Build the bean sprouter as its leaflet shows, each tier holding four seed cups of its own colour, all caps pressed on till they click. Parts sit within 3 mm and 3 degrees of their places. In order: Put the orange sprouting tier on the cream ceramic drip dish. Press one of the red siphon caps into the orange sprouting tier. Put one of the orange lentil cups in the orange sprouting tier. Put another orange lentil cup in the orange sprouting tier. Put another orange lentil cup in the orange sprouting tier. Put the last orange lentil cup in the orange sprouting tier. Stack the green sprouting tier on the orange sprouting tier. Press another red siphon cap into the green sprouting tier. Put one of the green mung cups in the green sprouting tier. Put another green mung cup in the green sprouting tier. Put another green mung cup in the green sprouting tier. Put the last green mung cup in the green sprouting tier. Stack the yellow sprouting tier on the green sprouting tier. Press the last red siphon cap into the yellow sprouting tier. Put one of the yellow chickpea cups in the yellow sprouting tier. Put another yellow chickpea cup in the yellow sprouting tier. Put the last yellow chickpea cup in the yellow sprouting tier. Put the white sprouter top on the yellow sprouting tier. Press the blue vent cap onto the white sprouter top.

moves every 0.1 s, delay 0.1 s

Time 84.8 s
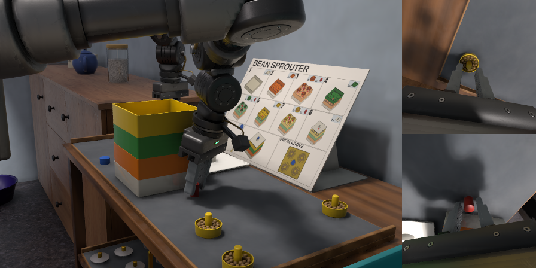C514 R500580445481597511449500414029e521489380 L480571562500600500428500431025e422479557

R500500500500500500471
hold
hold
hold
R500499500
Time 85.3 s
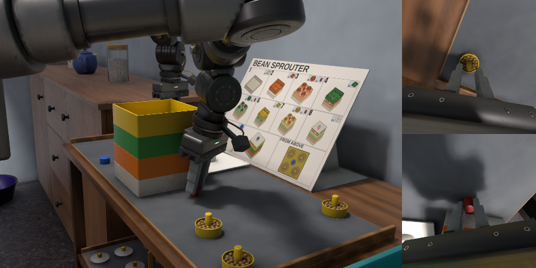C514 R500580445481597511449500414018e521489380 L480571562500600500428500431025e422479557

R499490500
R499479500
R499463500
R499450501e492464495
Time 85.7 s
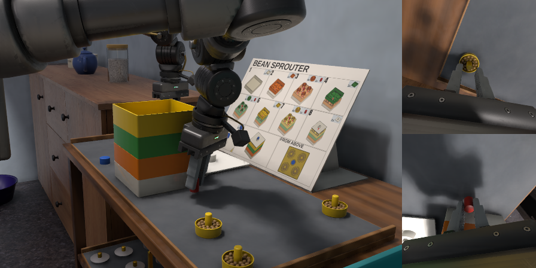C514 R500574445481597511448500414018e520484379 L480571562500600500428500431025e422479557

R498442502
R496442503
R495442504
R494443505
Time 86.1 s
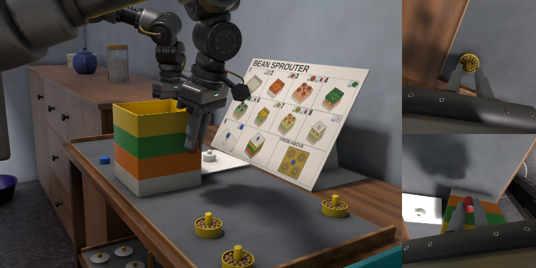C514 R499550446481597512448500414018e515468377 L479571562500600500428500431025e422479557

R491447509e484466504
R485456515e484470511
R473476525
R464497534
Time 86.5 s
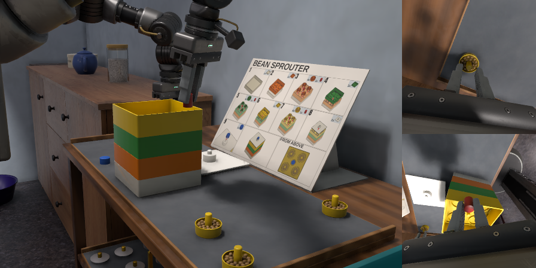C514 R494530451481597511448500414018e509457382 L480571562500600500428500431025e422479556

R462514536
R468523532
R479526519
R491523507
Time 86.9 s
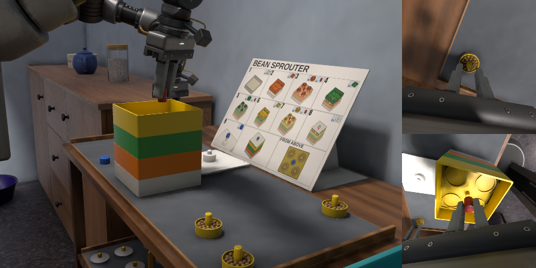C514 R480536464481598511449499414018e508461397 L479571562500600500428500431025e421479557

R499513500
hold
hold
R500500500
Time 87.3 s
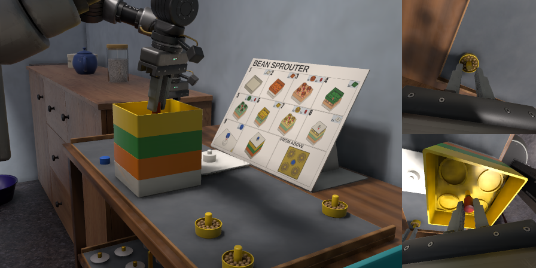C514 R479541465481597511448500414018e509464397 L480571562500600500428500431025e421479557

hold
R500503500 L500503500
R500507500 L499508500
R500511500 L499512500
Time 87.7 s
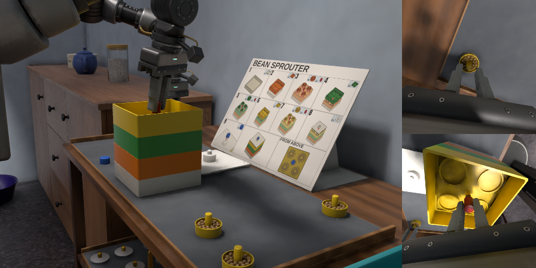C514 R479542465481597511449500414018e510464398 L480571562500600500428500431025e422480557

R500514500e502506502 L500514500
R500515500 L500511500e501512503
R500514500 L500507500e499511504
R499511500 L500503500500500500475e500507502
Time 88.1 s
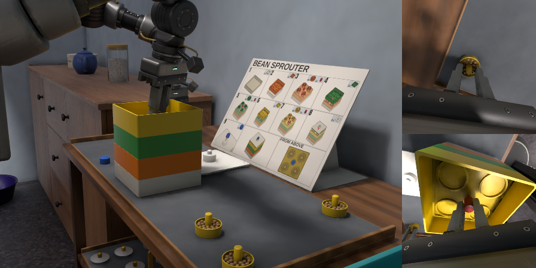C514 R479548465481597511449500414018e511467399 L479577562500600500428500431025e422484558

R500509500 L500501500
R500509500
hold
hold
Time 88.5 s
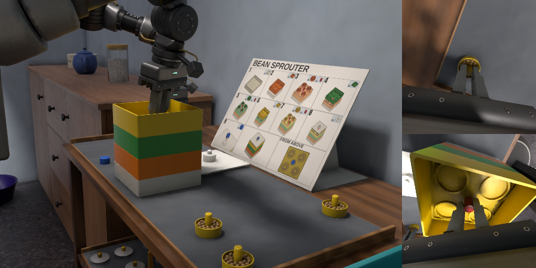C514 R479548465481597512448500414018e511468399 L479577562500600500428500431010e422485558

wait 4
L501502501
hold
hold
R500505500
R500501500499500500511
R500500500
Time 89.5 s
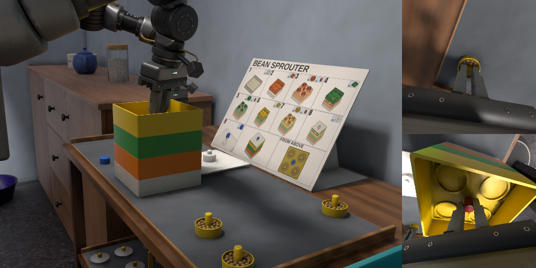C514 R479548465481597511449500414018e511468399 L479577562500600499428499431010e422485558

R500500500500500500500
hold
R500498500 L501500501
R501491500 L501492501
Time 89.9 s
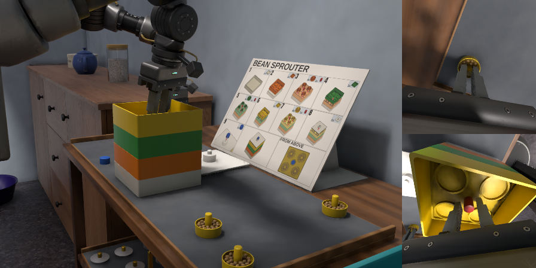C514 R479548465481597511449500414029e511467399 L479577562500600500428499431010e422485558

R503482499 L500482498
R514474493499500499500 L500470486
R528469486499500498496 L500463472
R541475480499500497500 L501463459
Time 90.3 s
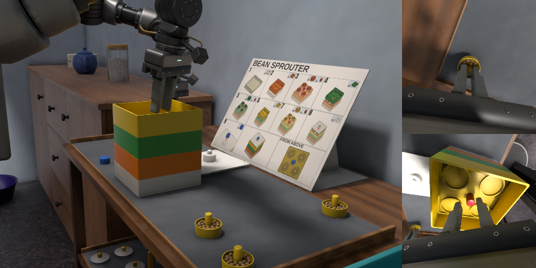C514 R485538462482598511449500414026e509461394 L480566557500600500428500431011e421478557

R547485477498500497500 L502467453
R551496477498500497500e497487481 L502469451500500500500e504471483
R551504477498500497500e496488484 L501469451e505469480
R549513477498500496500e500497489 L500467451e506468476
